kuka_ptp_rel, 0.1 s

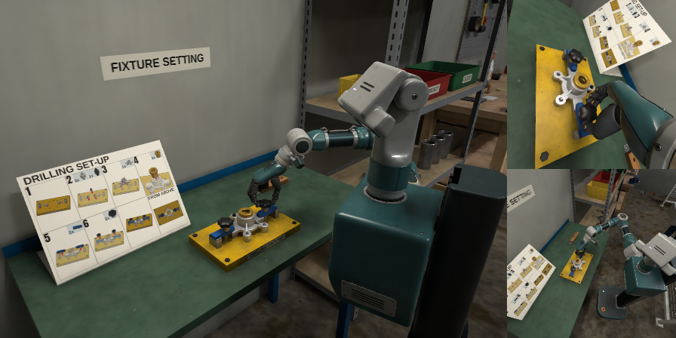R joints 113 82 -111 125 90 -54 6, 448 -228 96, -1 0 -100, 79 61 -1, 35, tips 14 23 124, 24 73 126, 7 73 125, -10 41 57, -22 41 52. Torso joints 622. Base. Camera -59 656 678, 48 -77 -42, -85 -53 0

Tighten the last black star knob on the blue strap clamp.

PTP_REL {A1 -0.39, A2 -0.94, A3 0.45, A4 1.57, A5 -5.17, A6 -2.79, A7 10.56}
GRIP(20.3)
SET_little({little_x -0.6, little_y 1.7, little_z -1.5})
